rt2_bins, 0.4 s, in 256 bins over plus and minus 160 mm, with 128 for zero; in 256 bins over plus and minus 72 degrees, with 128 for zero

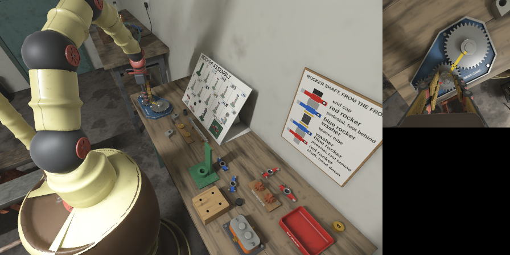R 524 434 51, -1 1 -100, -70 -72 0, 36. Base. Camera 59 -480 750, 46 54 -70, 71 -70 -7

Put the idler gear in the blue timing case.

0 128 128 127 128 128 128 161 128 128 128
